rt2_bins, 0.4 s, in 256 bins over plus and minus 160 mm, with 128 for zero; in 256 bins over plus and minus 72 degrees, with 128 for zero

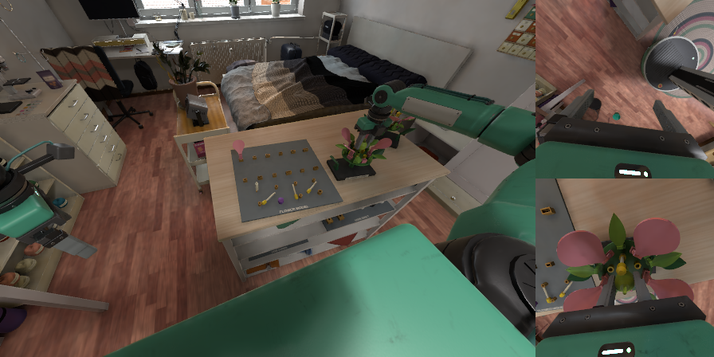R 531 -592 982, 0 0 -100, -14 -99 0, 31. L 411 285 1103, -1 1 -100, -83 -55 0, 110. Base. Camera 136 -20 1447, 60 -24 -76, -36 -93 1

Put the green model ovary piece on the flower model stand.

0 128 128 123 129 128 128 255 128 128 128 128 128 128 0 128 128 128
